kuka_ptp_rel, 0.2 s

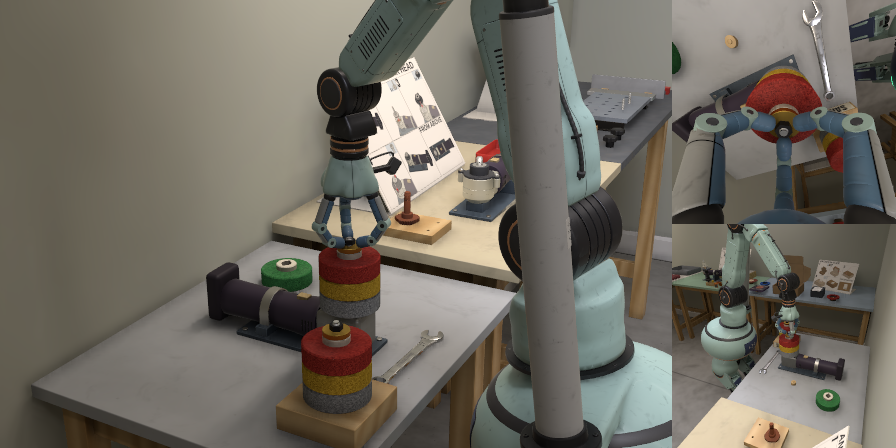R joints 17 4 126 4 42 -145, 334 -98 191, 1 1 -100, -59 81 0, 23, tips 0 -19 133, 17 10 133, -17 10 132. Torso joints 267. Base. Camera -313 1078 747, 46 -81 -36, -87 -49 -2

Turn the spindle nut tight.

PTP_REL {A1 -0.01, A2 -0.03, A3 0.04, A4 -0.02, A5 -0.03, A6 1.68}
GRIP(13.5)
SET_thumb({thumb_x 0.0, thumb_y 1.2, thumb_z 0.1})
